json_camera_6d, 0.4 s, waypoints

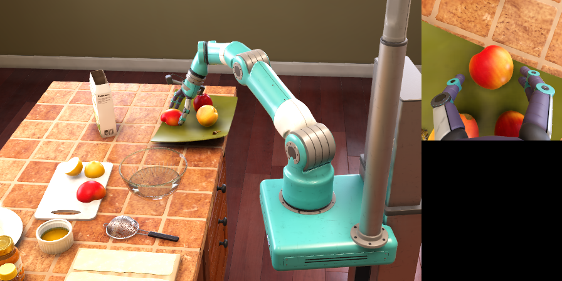R -107 -89 2041, -43 80 42, -24 -55 80, 89, tips 0 -52 122, 10 51 123, -10 51 123. Camera 1036, -4 -85 -53
{"arm": {"position": [-0.107, -0.089, 2.041], "rotation": [-0.869, -0.242, -0.432, -0.244, -0.551, 0.798], "gripper": 0.089, "thumb": [0.000, -0.052, 0.122], "index": [0.010, 0.051, 0.123], "middle": [-0.010, 0.051, 0.123]}}

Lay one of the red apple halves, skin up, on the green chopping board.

{"arm": {"position": [-0.122, -0.079, 2.044], "rotation": [-0.866, -0.221, -0.449, -0.270, -0.548, 0.791], "gripper": 0.089, "thumb": [0.000, -0.053, 0.122], "index": [0.010, 0.051, 0.123], "middle": [-0.010, 0.052, 0.123]}}
